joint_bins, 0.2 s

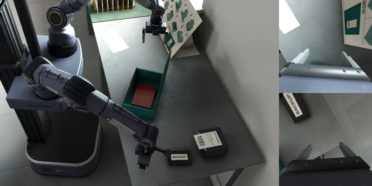R joints 33 51 9 66 -30 57 -1, 538 -466 833, 0 0 -100, -20 -98 0, 95. L joints -9 48 -24 79 -2 54 86, 559 263 892, 0 0 -100, 100 2 0, 110. Torso joints 524. Base. Camera 491 -1059 2037, 0 63 -78, 100 5 4

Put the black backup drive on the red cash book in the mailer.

128 128 128 128 128 128 128 223 128 128 128 128 128 128 128 255 128 139 95 150
